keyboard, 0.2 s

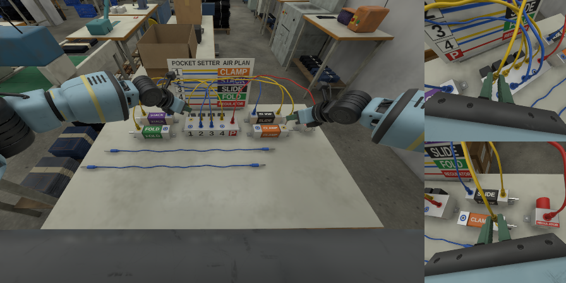R 329 413 449, -23 74 63, 94 0 34, 12. L -109 410 502, 44 74 51, 77 -1 -64, 12. Base. Head 0 52. Camera 1332, 0 79 61, 100 0 0

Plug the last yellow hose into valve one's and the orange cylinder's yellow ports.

R> f2 x12 L> f1 x12
